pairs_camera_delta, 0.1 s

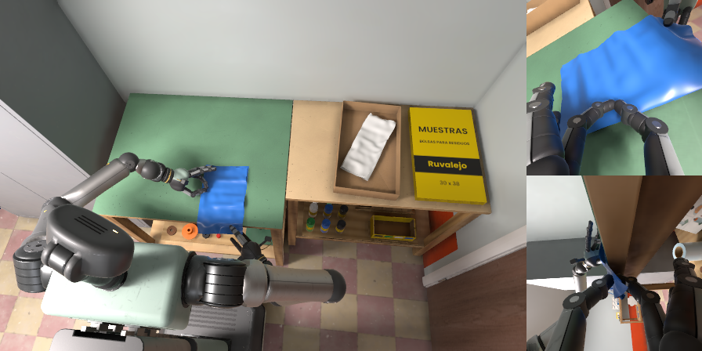R -118 215 1409, -63 -68 36, 7 42 91, 0, tips 0 -9 147, 23 88 141, 0 7 149, -23 89 140. L -242 51 1465, 80 32 51, -37 93 1, 0, tips 0 8 144, 23 -88 140, 0 -5 146, -23 -87 141. Base. Camera 2150, -6 -43 -90

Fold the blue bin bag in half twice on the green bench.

R: position x=+1 y=+0 z=-1 thumb thumb_x=+0 thumb_y=+14 thumb_z=-6 index index_x=+0 index_y=-4 index_z=+2 middle middle_x=+0 middle_y=-20 middle_z=-10 ring ring_x=+0 ring_y=-2 ring_z=+1 | L: position x=+0 y=+1 z=+2 thumb thumb_x=+0 thumb_y=-7 thumb_z=-4 index index_x=+0 index_y=+6 index_z=+3 middle middle_x=+0 middle_y=+12 middle_z=-6 ring ring_x=+0 ring_y=+6 ring_z=+3 | base forward=+0 left=+0 turn_left=+0.0
